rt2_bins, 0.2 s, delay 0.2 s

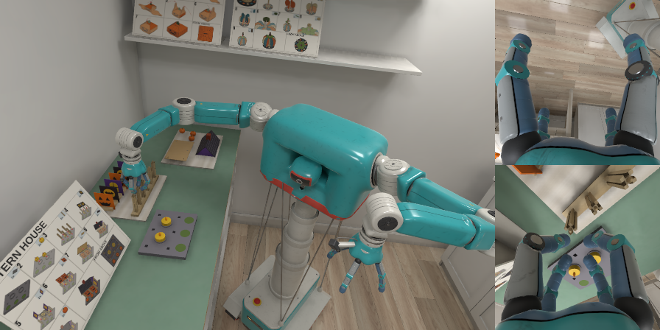R 526 -470 147, 0 1 -100, -63 78 0, 28, tips 0 -21 122, 19 0 122, 0 20 122, -19 0 122. L 385 327 265, 0 0 -100, 0 -100 0, 126, tips 0 73 123, 73 0 123, 0 -73 123, -73 0 123. Base. Camera 996 384 934, -66 -48 -58, -64 76 10

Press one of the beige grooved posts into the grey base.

0 128 128 123 128 128 128 191 128 124 130 133 128 130 128 133 130 123 128 130 128 128 128 128 128 128 0 128 128 128 128 128 128 128 128 128 128 128 128 128 128 128
